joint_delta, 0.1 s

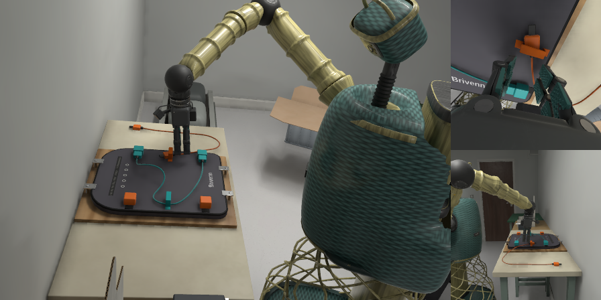R joints 126 21 62 110 124 72 52, 610 38 81, -10 -4 -99, 36 -93 0, 46. Torso joints 473. Camera 196 1228 781, 19 -85 -49, -95 -28 12

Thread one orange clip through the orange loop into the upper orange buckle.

R502500510490503513482497
